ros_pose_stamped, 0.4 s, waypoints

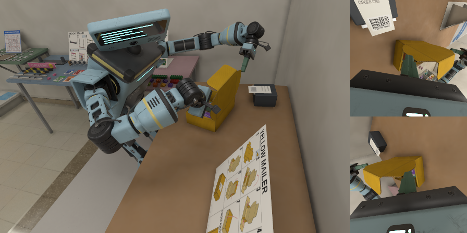R 573 -147 199, 10 64 -76, -11 -75 -65, 0. L 637 237 196, -11 -63 -77, -12 -76 64, 0. Base. Camera 804 -809 720, -40 68 -62, 90 43 -12
right_pose: {position: {x: 0.5734, y: -0.1472, z: 0.1989}, orientation: {x: -0.936, y: 0.070, z: -0.027, w: 0.343}}
right_gripper: {position: 0.0000}
left_pose: {position: {x: 0.6368, y: 0.2365, z: 0.1956}, orientation: {x: 0.937, y: -0.076, z: -0.031, w: 0.339}}
left_gripper: {position: 0.0000}
base: {forward: 0.0000, left: 0.0000, turn_left: 0.000}

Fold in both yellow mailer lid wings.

right_pose: {position: {x: 0.5667, y: -0.1378, z: 0.1984}, orientation: {x: -0.936, y: 0.070, z: -0.027, w: 0.343}}
right_gripper: {position: 0.0001}
left_pose: {position: {x: 0.6288, y: 0.2298, z: 0.1953}, orientation: {x: 0.937, y: -0.076, z: -0.030, w: 0.339}}
left_gripper: {position: 0.0002}
base: {forward: 0.0000, left: -0.0001, turn_left: 0.000}
